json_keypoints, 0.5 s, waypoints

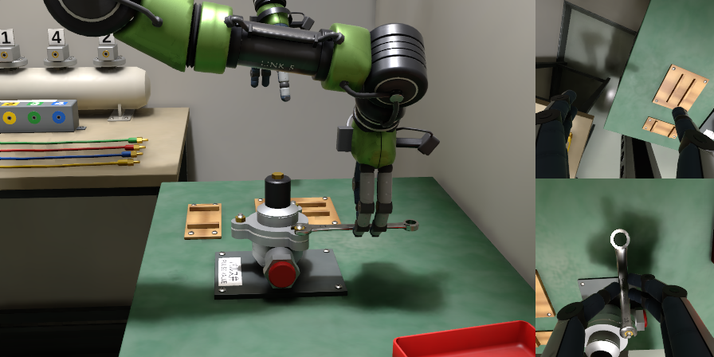R 553 -139 96, -3 0 -100, 3 -100 0, 7, tips 0 -13 145, 12 11 146, -12 10 146. L 459 325 192, 0 -1 -100, 26 -97 1, 126, tips 0 75 145, 12 -73 147, -12 -74 147. Base. Camera 366 -1021 457, 6 95 -32, 100 -6 0
{"right": {"points": [557.5, -139.3, 215.4, 552.9, -125.5, 95.6, 553.8, -152.6, 95.5], "thumb": [0.0, -13.5, 144.6], "index": [11.5, 11.0, 146.0], "middle": [-11.5, 10.4, 146.1]}, "left": {"points": [459.1, 325.4, 312.0, 478.1, 254.1, 192.4, 439.9, 395.1, 191.5], "thumb": [0.0, 75.5, 145.4], "index": [11.5, -73.4, 146.9], "middle": [-11.5, -73.6, 147.0]}, "base": [0.0, 0.0, 0.000]}

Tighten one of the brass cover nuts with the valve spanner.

{"right": {"points": [542.8, -189.7, 214.9, 543.6, -179.5, 94.9, 533.5, -196.8, 95.0], "thumb": [0.0, 7.7, 134.4], "index": [11.5, -6.3, 137.9], "middle": [-11.5, -8.5, 136.6]}, "left": {"points": [459.1, 325.2, 312.1, 478.1, 254.0, 192.5, 439.8, 395.0, 191.6], "thumb": [0.0, 75.4, 145.4], "index": [11.5, -73.8, 146.8], "middle": [-11.5, -73.4, 147.2]}, "base": [0.1, 0.0, 0.000]}
